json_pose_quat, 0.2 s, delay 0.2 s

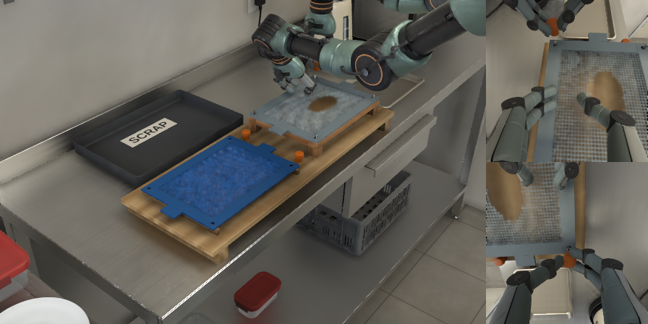R 634 -132 1036, 0 0 -100, 100 0 0, 8, tips 0 -12 143, 12 11 146, -12 14 146. L 608 -12 1011, 3 -57 -82, -100 -1 -3, 29, tips 0 23 145, 12 -22 147, -12 -23 146. Base. Camera -194 1153 1715, 54 -63 -55, -76 -65 -1
{"right": {"position": [0.634, -0.132, 1.036], "rotation": [0.000, 0.705, 0.709, 0.000], "gripper": 0.008, "thumb": [0.000, -0.012, 0.143], "index": [0.012, 0.011, 0.146], "middle": [-0.012, 0.014, 0.146]}, "left": {"position": [0.608, -0.012, 1.011], "rotation": [0.201, 0.674, -0.675, 0.225], "gripper": 0.029, "thumb": [0.000, 0.023, 0.145], "index": [0.012, -0.022, 0.147], "middle": [-0.012, -0.023, 0.146]}, "base": [0.000, 0.000, 0.000]}

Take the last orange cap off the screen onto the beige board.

{"right": {"position": [0.628, -0.166, 0.990], "rotation": [-0.001, 0.706, 0.709, -0.001], "gripper": 0.000, "thumb": [0.000, 0.001, 0.138], "index": [0.012, -0.004, 0.139], "middle": [-0.012, -0.003, 0.139]}, "left": {"position": [0.590, 0.041, 1.019], "rotation": [0.162, 0.712, -0.665, 0.159], "gripper": 0.040, "middle": [-0.012, -0.043, 0.150]}}
